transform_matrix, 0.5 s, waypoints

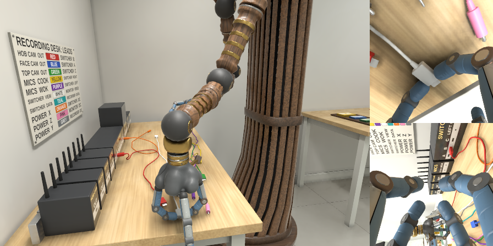R 442 -4 175, 85 50 -15, -45 56 -69, 38, tips 0 -29 179, 29 0 179, 0 28 179, -28 0 179. L 498 610 5, 0 -1 -100, -100 -6 0, 17, tips 0 18 162, 137 0 164, 0 -18 162, -120 0 174. Base. Camera 556 1164 436, -14 -96 -25, -99 15 -3
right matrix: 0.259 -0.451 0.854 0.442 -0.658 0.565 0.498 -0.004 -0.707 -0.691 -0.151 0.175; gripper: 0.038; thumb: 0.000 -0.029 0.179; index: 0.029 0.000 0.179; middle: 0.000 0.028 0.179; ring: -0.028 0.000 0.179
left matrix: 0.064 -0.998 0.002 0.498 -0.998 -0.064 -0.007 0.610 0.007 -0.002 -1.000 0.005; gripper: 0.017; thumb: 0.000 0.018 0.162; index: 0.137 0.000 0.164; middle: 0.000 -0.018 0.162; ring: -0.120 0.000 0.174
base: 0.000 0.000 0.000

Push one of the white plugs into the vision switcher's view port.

right matrix: 0.259 -0.451 0.854 0.442 -0.658 0.565 0.498 -0.004 -0.707 -0.691 -0.150 0.175; middle: 0.000 0.029 0.179; ring: -0.028 0.000 0.178
left matrix: 0.064 -0.998 0.001 0.498 -0.998 -0.064 -0.001 0.610 0.001 -0.001 -1.000 0.036; gripper: 0.002; thumb: 0.000 0.015 0.160; index: 0.122 0.000 0.173; middle: 0.000 -0.013 0.159; ring: -0.115 0.000 0.177
